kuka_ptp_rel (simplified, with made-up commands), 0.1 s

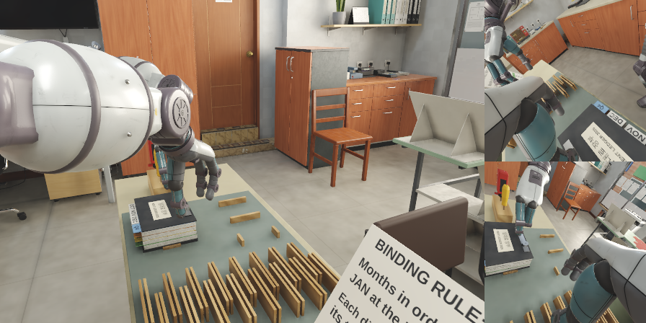R joints 95 30 -102 98 81 -38 12, 657 93 1017, -3 6 -100, 48 87 4, 68, tips 21 14 153, 33 102 154, 9 102 154. L joints 64 69 -68 101 111 -63 -67, 558 332 971, -2 -2 -100, -6 100 -2, 44, tips 20 -14 150, 22 -102 151, 9 -54 93. Torso joints 560. Base. Camera 751 -589 1351, 2 94 -34, 100 -2 -2

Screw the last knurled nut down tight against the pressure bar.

R: PTP_REL {A1 0.02, A2 0.02, A3 -0.01, A4 0.07, A5 -0.07, A6 -0.01, A7 0.09}
R: GRIP(68.4)
L: PTP_REL {A1 -0.27, A2 1.46, A3 0.00, A4 2.13, A5 -1.88, A6 2.86, A7 4.80}
L: GRIP(44.2)
